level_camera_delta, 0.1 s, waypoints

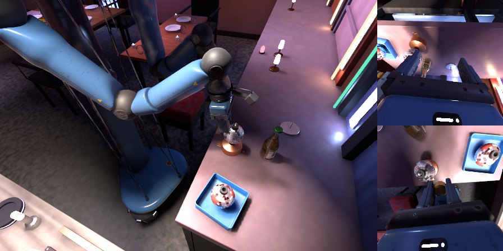R 97 459 409, 19 98 -3, -34 4 -94, 29. L 104 476 616, 33 92 -23, 58 0 82, 94. Base. Camera 659, -4 74 67, 100 5 0

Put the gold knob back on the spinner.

R543505536501494512471 L496499538501492500500 B500500500
